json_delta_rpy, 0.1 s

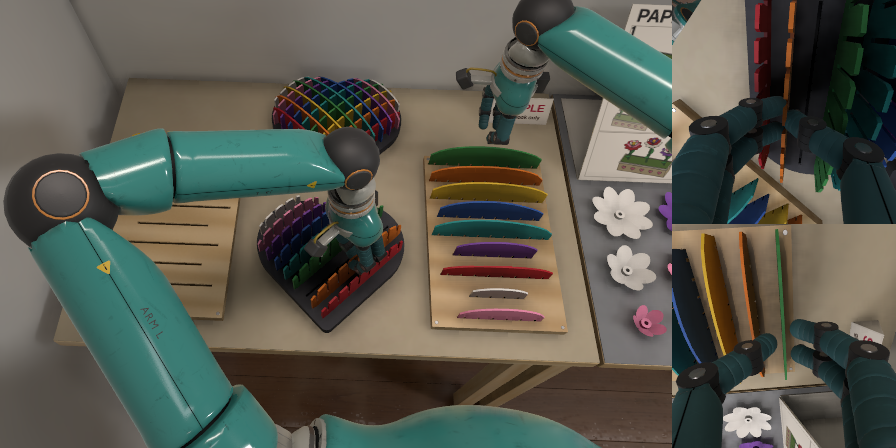R 626 -26 125, 5 -1 -100, 99 9 5, 10, tips 0 -14 146, 12 13 147, -12 13 147. L 392 171 77, -7 -9 -99, 64 76 -11, 0, tips 0 8 144, 12 -6 146, -12 -6 146. Base. Camera 58 170 819, 46 5 -89, 12 -99 1

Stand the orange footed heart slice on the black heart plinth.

{"left": {"grip": 0.02, "thumb": {"thumb_x": 0.0, "thumb_y": 2.4, "thumb_z": 0.0}, "index": {"index_x": 0.0, "index_y": -2.3, "index_z": -0.2}, "middle": {"middle_x": 0.0, "middle_y": -2.3, "middle_z": -0.1}}}
